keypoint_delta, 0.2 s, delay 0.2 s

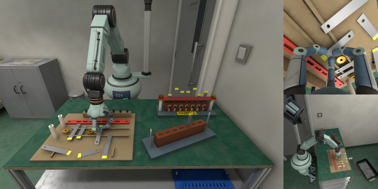R -209 464 497, -1 99 -13, -91 -7 -42, 17, tips 0 -18 133, 11 6 130, -16 11 133. Base. Camera 493, 0 47 88, 100 0 0

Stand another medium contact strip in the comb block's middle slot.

R499466484486498494514500506t500504498i499500500m503495497 B500500500
